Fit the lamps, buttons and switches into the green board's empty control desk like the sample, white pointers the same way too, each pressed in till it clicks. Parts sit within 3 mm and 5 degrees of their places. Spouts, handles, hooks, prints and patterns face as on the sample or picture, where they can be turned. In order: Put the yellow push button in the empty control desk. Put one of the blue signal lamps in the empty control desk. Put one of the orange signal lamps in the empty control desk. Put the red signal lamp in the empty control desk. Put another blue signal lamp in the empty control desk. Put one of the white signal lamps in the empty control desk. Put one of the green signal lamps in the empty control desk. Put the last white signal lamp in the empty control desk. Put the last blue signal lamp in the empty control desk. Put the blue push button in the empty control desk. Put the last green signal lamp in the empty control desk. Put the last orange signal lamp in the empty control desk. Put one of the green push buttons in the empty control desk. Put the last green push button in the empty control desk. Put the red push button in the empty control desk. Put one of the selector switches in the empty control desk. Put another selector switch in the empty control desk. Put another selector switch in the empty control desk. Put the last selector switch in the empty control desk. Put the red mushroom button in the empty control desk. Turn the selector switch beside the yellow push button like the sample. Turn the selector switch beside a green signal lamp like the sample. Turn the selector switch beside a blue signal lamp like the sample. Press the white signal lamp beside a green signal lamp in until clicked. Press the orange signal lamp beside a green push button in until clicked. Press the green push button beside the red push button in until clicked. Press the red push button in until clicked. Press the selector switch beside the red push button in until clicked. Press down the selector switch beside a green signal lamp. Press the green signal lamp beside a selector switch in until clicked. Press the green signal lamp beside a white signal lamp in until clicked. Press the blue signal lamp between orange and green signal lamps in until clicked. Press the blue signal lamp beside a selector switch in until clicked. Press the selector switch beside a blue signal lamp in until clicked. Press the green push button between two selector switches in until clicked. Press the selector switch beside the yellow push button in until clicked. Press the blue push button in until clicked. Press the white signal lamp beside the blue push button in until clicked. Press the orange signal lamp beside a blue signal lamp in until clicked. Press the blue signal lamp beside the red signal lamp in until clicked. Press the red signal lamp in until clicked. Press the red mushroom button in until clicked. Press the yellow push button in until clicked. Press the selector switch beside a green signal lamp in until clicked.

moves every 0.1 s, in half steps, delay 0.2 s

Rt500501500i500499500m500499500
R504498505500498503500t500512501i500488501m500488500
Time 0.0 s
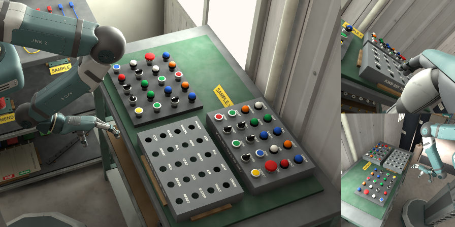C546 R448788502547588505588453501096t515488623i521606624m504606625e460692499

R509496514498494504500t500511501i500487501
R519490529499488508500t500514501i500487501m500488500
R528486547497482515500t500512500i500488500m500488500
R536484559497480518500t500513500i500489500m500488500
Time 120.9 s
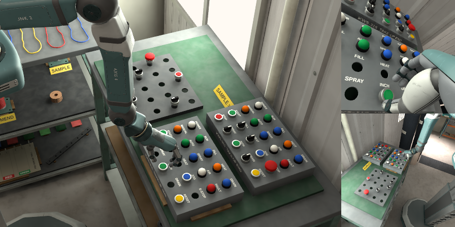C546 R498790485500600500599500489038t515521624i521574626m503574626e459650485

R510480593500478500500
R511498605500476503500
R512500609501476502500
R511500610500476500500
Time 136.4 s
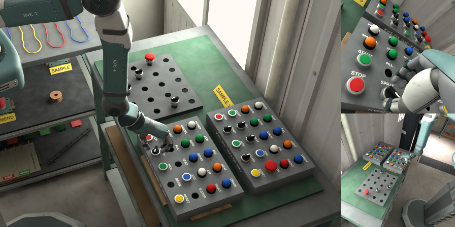C546 R492791499500600500600500501036t515521624i521571626m504572626e460652495

R489434559500486500500
R483468589501478502500
R479492606500474503500
R477500610500472500500
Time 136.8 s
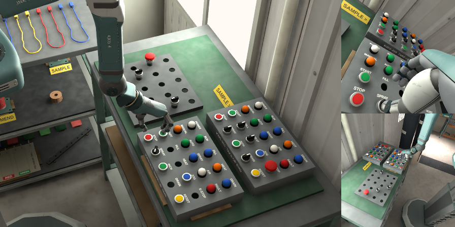C546 R490777505501600500600499506041t515519624i521575626m504575626e454637499

R478500612500472500500
R478500612500472500500
R476500613500472500500
R476500613502474499500
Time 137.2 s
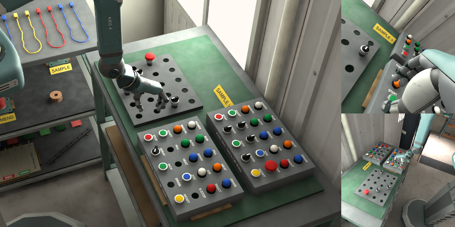C546 R485776530500600500596500529041t515519624i521574626m504575626e451635514

R476500613503474500500
R475500611501474502500
R475500611500476500500
R475500611500476500500
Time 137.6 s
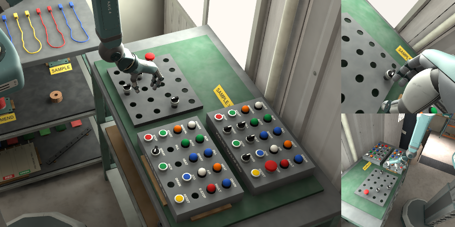C546 R481776550500600500589500545041t515519624i521574626m504575626e446636529

R475500611500478500500
R477500610500478500500
R477502610502480499500
R477512604502482499500
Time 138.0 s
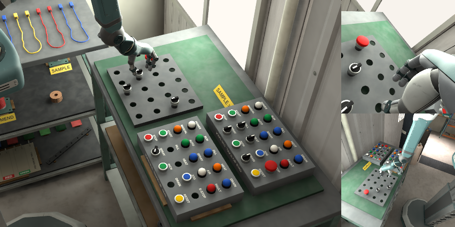C546 R477776573500600499580500560041t515519624i521574626m504575626e440637541

R483548576500486500500
R489582546500492500500
R494592521
R496582508
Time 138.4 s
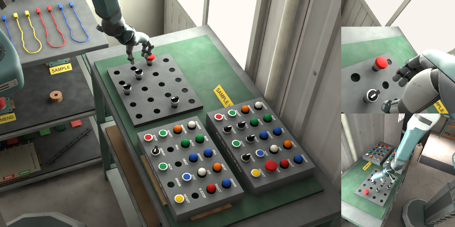C546 R473780594500600499571500570041t515519624i521574626m504575626e435644551

R498558501
R498536501502500499500
R500516500
hold
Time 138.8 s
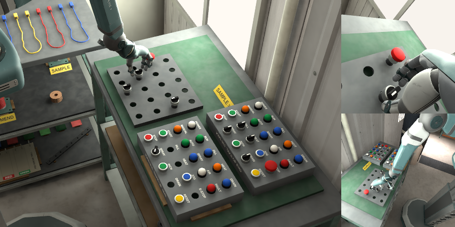C546 R472798597500600500570500571041t515519624i521574626m504575626e436660555

hold
hold
Rt500506500i500494500m500494500
hold
Ri500494500m500494500
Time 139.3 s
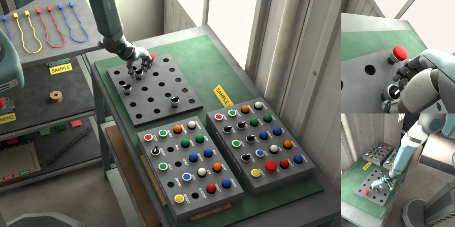C546 R472799597500600500570500571041t515519624i521574626m504575626e436662555

Rt500505500i500494500m500494500
Rt500504500i500494500m500494500
Rt500504500i500493500m500494500
Rt500501500i500498500m500499500
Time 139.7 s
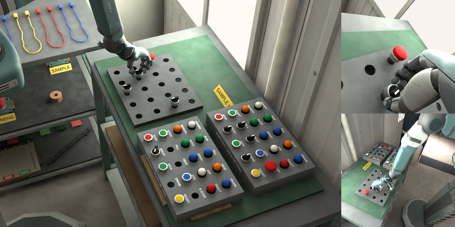C546 R472799597500600500570500571026t515526624i521566626m504567626e436662555

Rt500505499i500497499m500499499
Rt501510497i500495498m500498498
Rt501512497i499493498m500496498
R500492500
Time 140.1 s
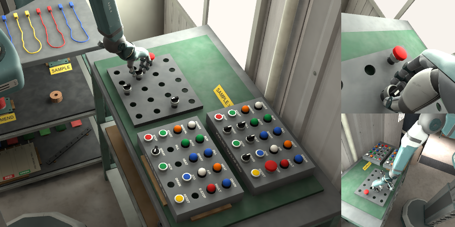C546 R472799597500600500570500571024t515526625i521564626m504565626e436662555

R500478500i499492498m501495499
R502454493
R506428485500504500500
R514424460500508500500
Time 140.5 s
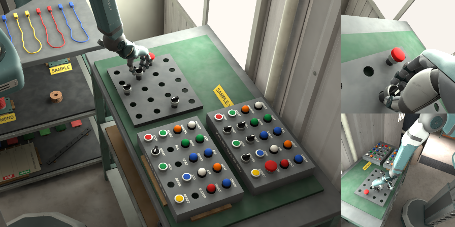C546 R472796597500600500570500571022t515527624i521564626m504564625e436660555

R524444431500514500500
R531468409498518501500
R535486398498522501500
R537498394500524500500
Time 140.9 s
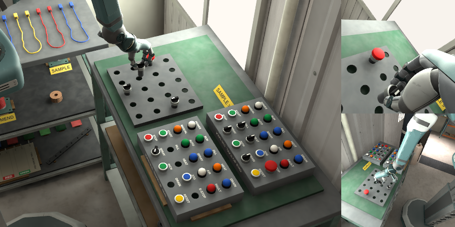C546 R476783586500600501575499566022t515527624i521563626m504564626e437647549

R539502393500524500500
R537500391498524501500
R537500391498524501500
R540500392499524498500
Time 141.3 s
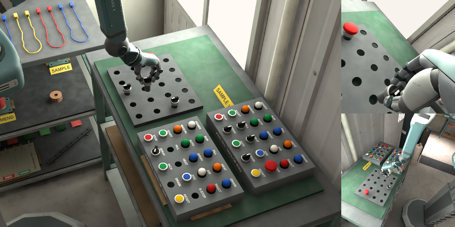C546 R483782564500600500585500552022t515527624i521563626m504564626e444643538

R539500390499526498500
R537500391500526500500
R537500391500526500500
R537500391500526500500
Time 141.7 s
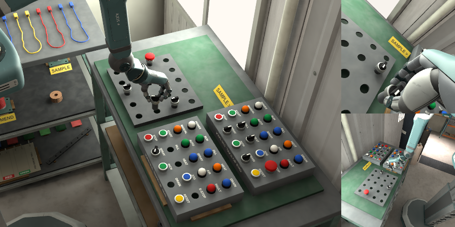C546 R490782545500600500593500537022t515527624i521563626m504564626e451642525

R537500391500526500500
R537502391499524498500
R536506395497524500500
R530514413498518501500
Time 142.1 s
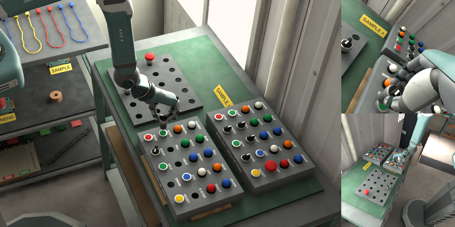C546 R497782522500600501598500519022t515527624i521563626m504564626e455642510

R517522445500512500500
R508520472
R502510490499502498500
hold
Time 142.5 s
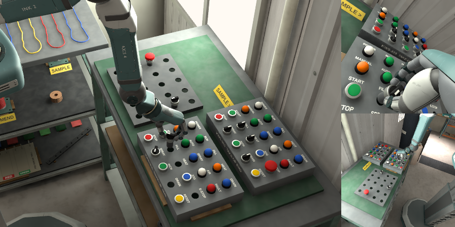C546 R503785505500600500600500505022t515527624i521563626m504564626e458646499

hold
hold
R502502499
R502504499
R502510499
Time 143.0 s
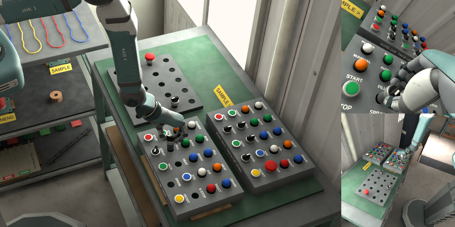C546 R503786504500600500600500504022t515527624i521563626m504564626e458647498

R500518500
R499528498
R497534500
R500532500
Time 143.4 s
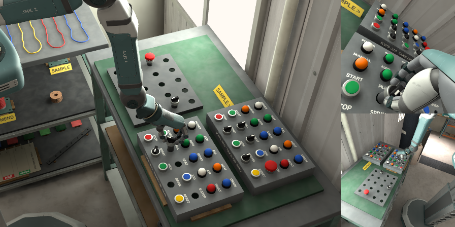C546 R504788504500600500600500504022t515527624i521563626m504564626e459649498

R500524500
R500512500
hold
hold
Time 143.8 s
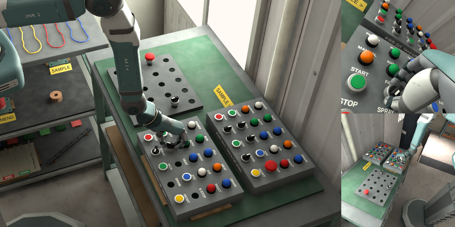C546 R504795504500600500600500504022t515527624i521563626m504564626e461655498

Rt501509498i500495498m500497498
R500496500t500503500i500498500m500499500
R500494500t500499500i500501500m500501500
R500490500t500497500i500503500m500503500
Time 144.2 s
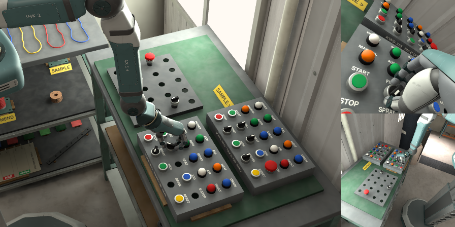C546 R504795504500600500600500504022t516527624i521563626m504564626e461656498

R500472500t500495500i500505500m500505500
R497450503t500490499i500512499m500511499
R488428517500496500500t500494500i500509500m500508500
R478420536500492500500t500497500
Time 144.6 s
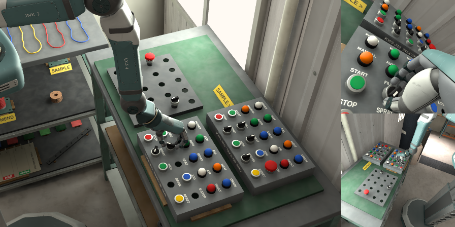C546 R504792504500600500600500504028t515524625i521566626m504567626e460653498

R464444563498484501500t500501500i500501500
R452480586500478503500
R447498599501476502500
R445500600500474500500
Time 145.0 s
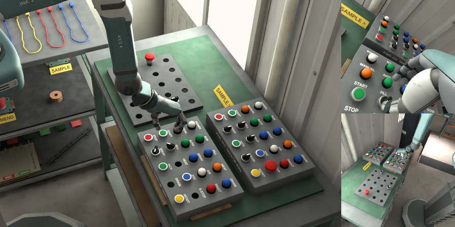C546 R499778511501600500599500511042t515518624i521575626m504575626e455639503

R442500600500474500500
R442500602500474500500
R442500602501472502500
R442500602500472500500
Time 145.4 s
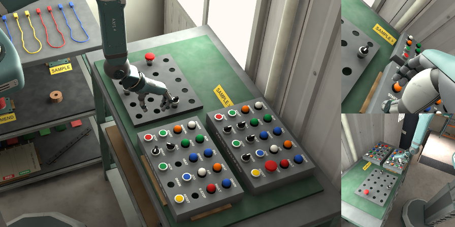C546 R489778529500600499596500527041t515519624i521575625m504575626e452637517

R442500602500472500500
R442500602501472502500
R443500601501474502500
R444506598502474499500
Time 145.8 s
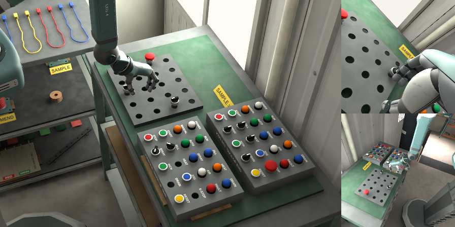C546 R476778552500600499588500548041t515519624i521575625m504575626e445637531

R453536578502478499500
R466570556500486500500
R480588532501492502500
R491584515
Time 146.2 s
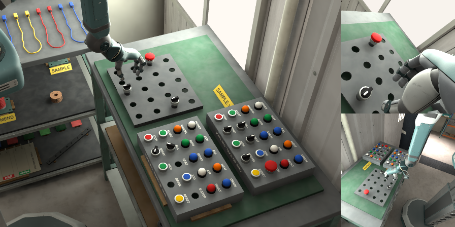C546 R466779570501600500578500563041t515519624i521575625m504575626e438640544

R495560504
R497534500
R500514500
R500504500
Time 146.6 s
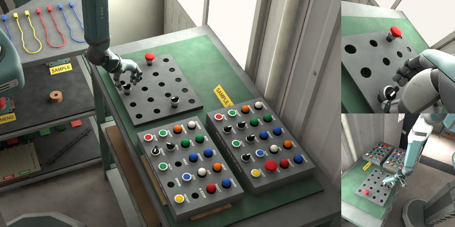C546 R463797576500600500575500566041t515519624i521575625m504575626e440656550

hold
hold
Rt500505500i500495500m500494500
hold
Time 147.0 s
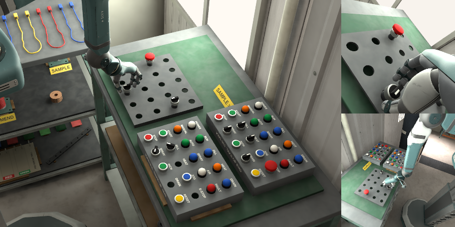C546 R463799576500600500575500566041t515519624i521575625m504575626e440658550

Ri500495500m500494500
Rt500504500i500495500m500494500
Ri500495500m500494500
Rt500503500i500495500m500494500
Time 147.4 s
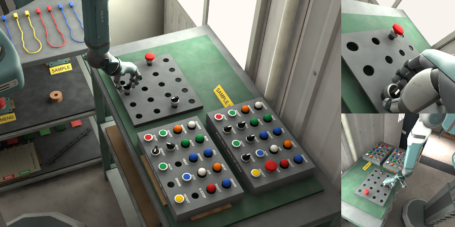C546 R463799576500600500575500566033t516523624i521571625m504570626e440658550

Rt500504500i500495500m500494500
Rt499499500i500495500m500499499
Ri500497500
Rt500505499i500498499m500497498
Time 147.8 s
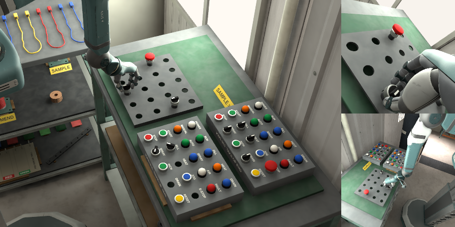C546 R463799576500600500575500566024t516525624i521565626m504564626e440658550

Rt501510498i499497498m500496499
hold
R500498500
R501486502i500496499m500496499
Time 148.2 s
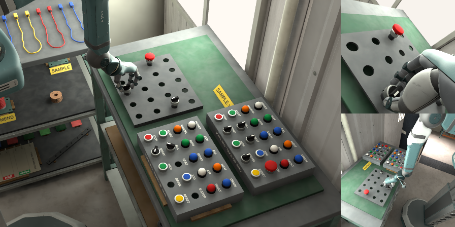C546 R463799576500600500575500566023t515525624i521563625m504563625e440658550

R502470499
R503442495
R507420484500504500500
R517420460500510500500
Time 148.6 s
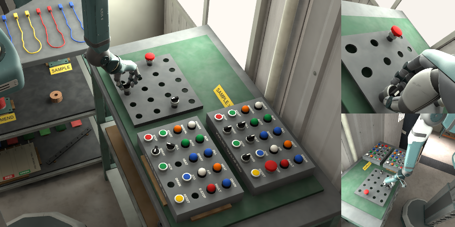C546 R463796576500600500575500566022t516526624i521563625m504563626e440655550

R525436433500516500500
R534464412498522501500t500509498i500495499
R541486402498526501500t500510498i500494499m501495499
R542498397500528500500t500509498i500495499
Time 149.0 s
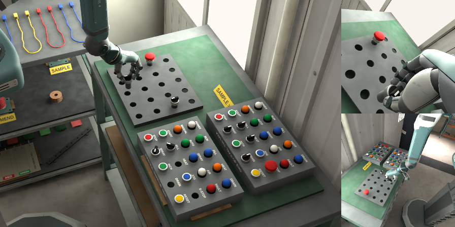C546 R465782570500600500578499562022t516526624i521563625m504563626e440640543

R542500397500528500500t500510497
R541500396500528500500t500511497i499495498m500495498
R543500395499528498500
R543500395499528498500
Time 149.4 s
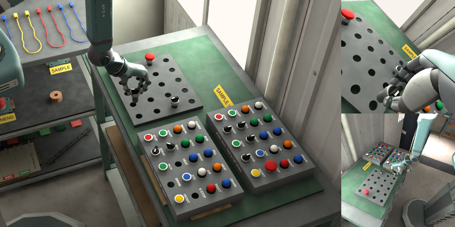C546 R473779550500600500589500546022t516526624i522563625m504563626e447638529

R540500394498528501500
R540500394498528501500
R541500393500528500500
R543500395499528498500
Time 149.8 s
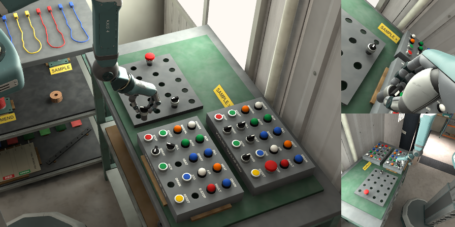C546 R482779526500600500597500525022t516526624i521563625m504563626e453638514

R540500394499526498500
R540500394499526498500
R540500394498524501500
R540500394498524501500
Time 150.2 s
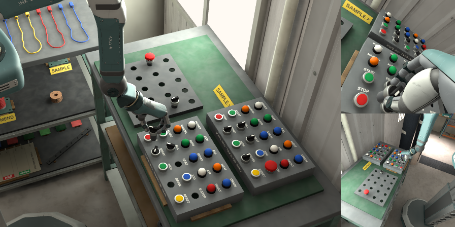C546 R491779504500600500600500505022t516526624i521563625m504563626e455638498

R540502394500522500500
R537512400499522498500
R533524411499518498500
R521532441499512498500
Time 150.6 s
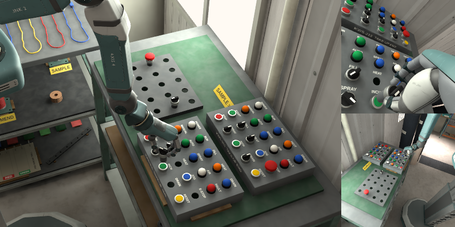C546 R500779482500600500599501487022t516526624i521563625m504563626e455640484

R510532471
R502520490t500509498i500496499
Rt500507499m500496498
hold
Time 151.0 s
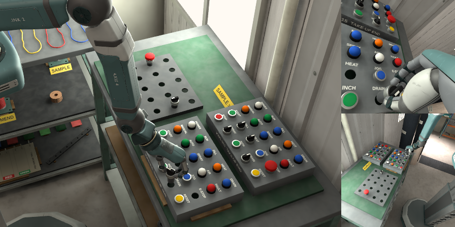C546 R504785470500600500597500478022t515526624i521563625m504563626e456647477

Ri500497499
hold
R499502498
R497504497
